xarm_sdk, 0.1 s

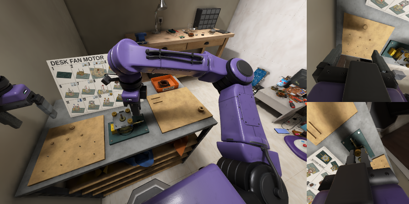R 395 -73 155, 0 -1 -100, -90 43 0, 20. L 478 269 177, 0 0 -100, 0 -100 0, 94. Base. Head -23 46. Camera 125 -31 477, 64 -27 -72, -39 -92 0
right.set_servo_cartesian([395.4, -72.9, 154.5, -179.9, -0.6, -115.5])
right.set_gripper_position(184)
left.set_servo_cartesian([478.3, 269.1, 177.5, -180.0, 0.0, 0.0])
left.set_gripper_position(850)
base.move(0.0, 0.0, 0.0)
head.move(-23.0, 45.9)

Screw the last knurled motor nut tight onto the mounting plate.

right.set_servo_cartesian([395.1, -9.8, 153.4, -179.7, -0.1, -75.0])
right.set_gripper_position(0)
left.set_servo_cartesian([478.2, 269.2, 177.6, -180.0, 0.0, 0.0])
base.move(-0.2, 0.3, 0.0)
